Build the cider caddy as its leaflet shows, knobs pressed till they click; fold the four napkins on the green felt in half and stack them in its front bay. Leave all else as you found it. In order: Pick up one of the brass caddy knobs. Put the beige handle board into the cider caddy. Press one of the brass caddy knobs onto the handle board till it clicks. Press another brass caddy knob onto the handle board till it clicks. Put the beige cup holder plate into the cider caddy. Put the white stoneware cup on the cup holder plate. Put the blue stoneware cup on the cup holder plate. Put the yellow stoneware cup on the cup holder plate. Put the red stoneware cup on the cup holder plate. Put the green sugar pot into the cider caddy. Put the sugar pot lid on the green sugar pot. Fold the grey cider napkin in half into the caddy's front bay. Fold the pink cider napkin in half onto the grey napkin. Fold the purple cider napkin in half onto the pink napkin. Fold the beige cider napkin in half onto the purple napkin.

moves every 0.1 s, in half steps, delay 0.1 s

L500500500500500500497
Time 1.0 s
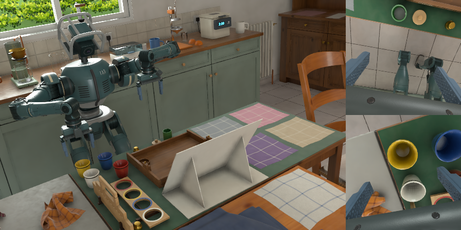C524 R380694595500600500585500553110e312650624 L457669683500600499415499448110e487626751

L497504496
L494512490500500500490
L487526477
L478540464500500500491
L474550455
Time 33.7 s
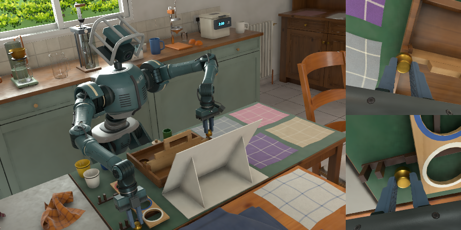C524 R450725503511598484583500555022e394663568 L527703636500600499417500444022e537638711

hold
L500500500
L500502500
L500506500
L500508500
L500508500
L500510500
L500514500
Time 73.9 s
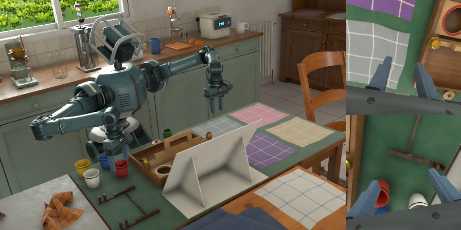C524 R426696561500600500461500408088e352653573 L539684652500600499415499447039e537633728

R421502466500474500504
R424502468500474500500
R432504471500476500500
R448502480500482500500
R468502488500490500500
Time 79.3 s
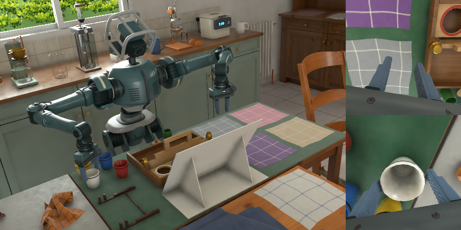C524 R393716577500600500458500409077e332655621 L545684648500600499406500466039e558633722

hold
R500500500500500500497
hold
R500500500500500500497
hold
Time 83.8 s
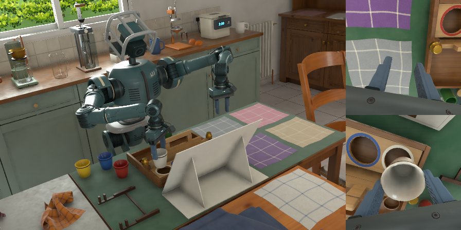C524 R471699581499600500458500409066e397653594 L545684648500600499406500466039e558633722

R504508505
hold
hold
R500504500
R501510498
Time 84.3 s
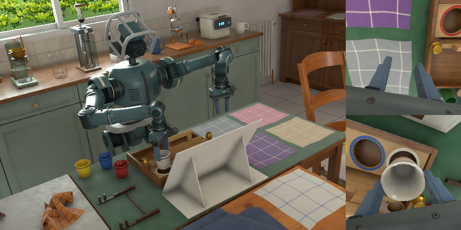C524 R473701583500600500458500409066e399654594 L545684648500600499406500466039e558633722

R501518498
R502524501
R502530501
R500532500
R500530500
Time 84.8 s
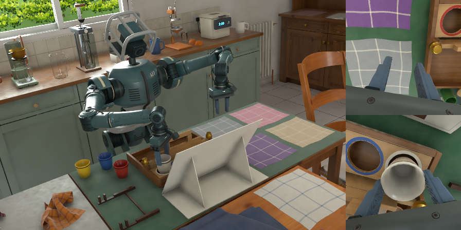C524 R473708583500600500458500409066e399657594 L545684648500600499406500466039e558633722

R500526500
R500522500
R500516500
R500508500
R500506500
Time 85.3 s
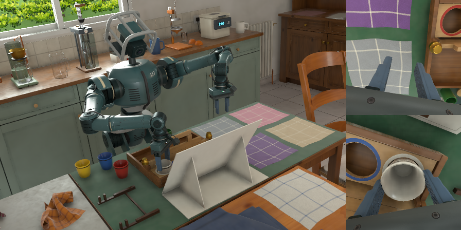C524 R473713583500600500458500409066e399660594 L545684648500600499406500466039e558633722

R500508500
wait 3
R500506500
R500504500500500500496
R500504500500500500508
R500502500500500500510
R500502500500500500508
hold
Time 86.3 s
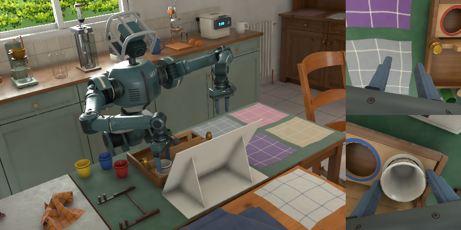C524 R473713583500600500458500409074e398660594 L545684648500600499406499466039e558633722

hold
R500492500
R500480500
R500466500
R500456500
R500458500
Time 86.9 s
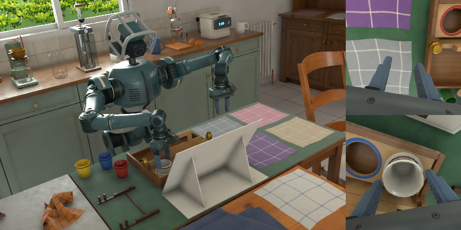C524 R473709583500600500458500409074e398658594 L545684648500600499406500466039e558633722

R500464500
R500478500
hold
hold
R500500500
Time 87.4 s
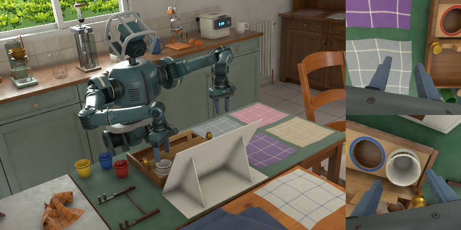C524 R473702582500600500458500409074e399655594 L545684648500600499406500466039e558633722

hold
R495498502500500500503
R483494502
R464488504500500500507
R444482507
R429478511502500501506
R421476513e421486504
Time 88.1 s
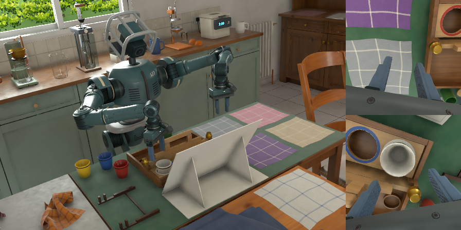C524 R465699584500600499458500409082e391654594 L545684648500600499406499466039e558633722

R421480518
R423488523
R424496530
R425504536
R425508540500500500503
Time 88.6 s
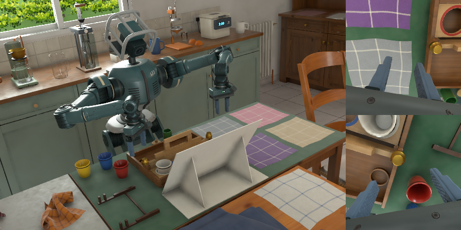C524 R444695589500600500458500409088e370652597 L545684648500600499406499466039e558633722

R425508540
R425508540
R425508540
R425508540
R425508540
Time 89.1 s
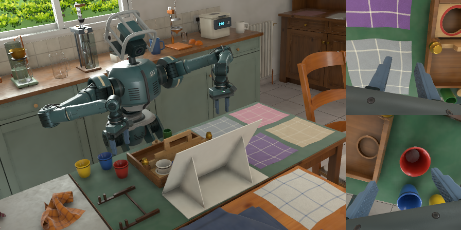C524 R422697601500600499458500409091e345654609 L545684648500600499406499466039e558632722

R429512537
R435518534
R447526529
R462536521
R476538512
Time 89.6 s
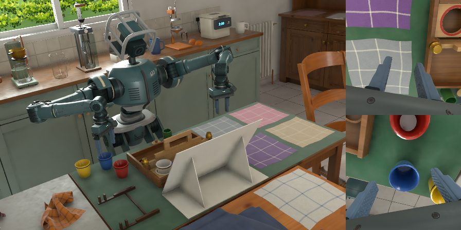C524 R405702611500600500458500409091e330654624 L545684648500600499406499466039e558632722

R487528507
R494516503
hold
R500502500
hold
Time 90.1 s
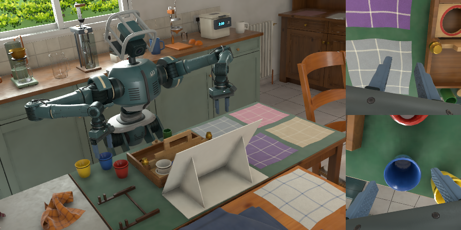C524 R402708612500600500458500409091e328654626 L545684648500600499406499466039e558632722

hold
R500504500
R500508500
R499516502
R498524504
R498528504
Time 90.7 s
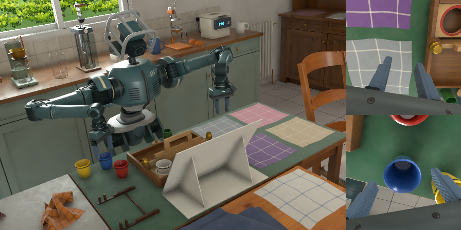C524 R402710612500600500458500409091e328654626 L545684648500600499406500466039e558632722

R499524502
R499518502
R499512502
R500506500
hold
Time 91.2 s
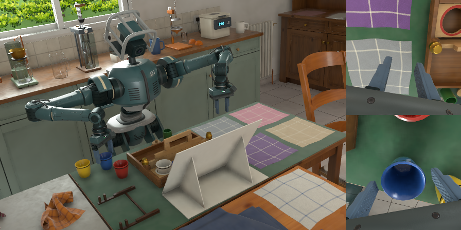C524 R402716613500600500458500409091e328654626 L545684648500600499406500466039e558632722

hold
R500500500500500500497
hold
R500500500500500500497
R500500500500500500497
hold
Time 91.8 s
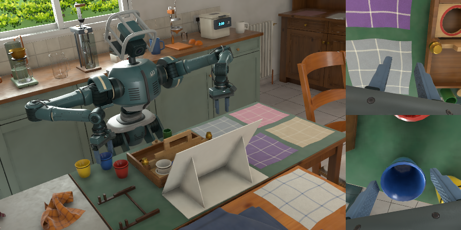C524 R402716613500600500458500409085e328654626 L545684648500600499406500466039e558632722

R500500500500500500497
hold
R500500500500500500497
hold
R500500500500500500497
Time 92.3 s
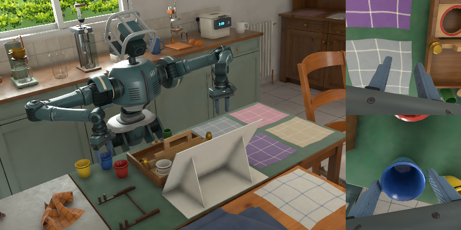C524 R402716613500600500458500409079e328654626 L545684648500600499406500466039e558632722

hold
R500500500500500500497
hold
R500500500500500500497
hold
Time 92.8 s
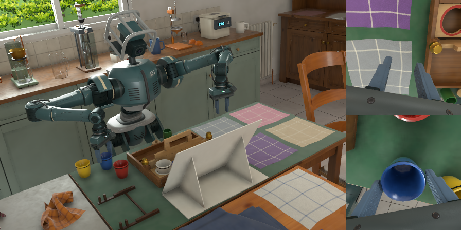C524 R402716613500600500458500409073e328654626 L545684648500600499406500466039e558632722

R500500500500500500497
hold
R500500500500500500497
hold
R500500500500500500497
R500500500500500500497
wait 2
R500492500500500500497
R500482500
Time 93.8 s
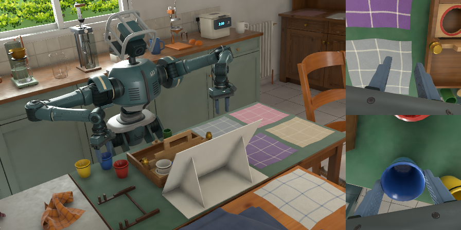C524 R402716613500600500458500409067e328654626 L545684648500600499406500466039e558632722

R501468498
R504454497
R514440491
R523432485
R535434475
